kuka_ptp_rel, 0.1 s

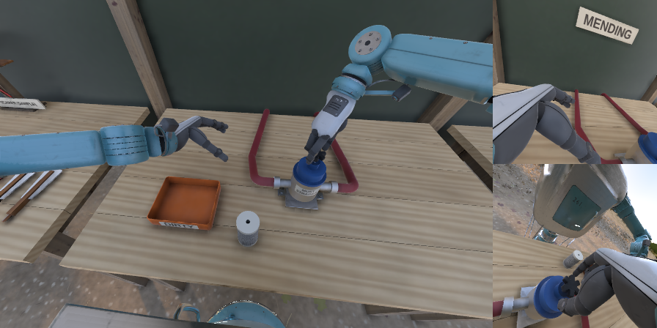R joints 108 27 -103 71 138 -90 -98, 486 -132 198, 0 0 -100, -75 66 -1, 34, tips 15 13 124, 15 81 125, 7 44 73. L joints 88 62 -95 127 25 -34 129, 508 109 192, 16 -80 -57, -98 -20 0, 96, tips 15 12 123, 21 -106 124, 4 -106 125. Torso joints 290. Base. Camera 152 8 522, 65 7 -76, 11 -99 0

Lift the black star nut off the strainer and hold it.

R: PTP_REL {A1 2.13, A2 4.04, A3 -2.51, A4 6.47, A5 -0.78, A6 9.26, A7 10.45}
R: GRIP(32.7)
R: SET_middle({middle_x -1.0, middle_y 0.4, middle_z 1.5})
L: PTP_REL {A1 -0.31, A2 -0.03, A3 -0.01, A4 -0.13, A5 -0.34, A6 0.14, A7 0.14}
SET_torso({t1 1.5})
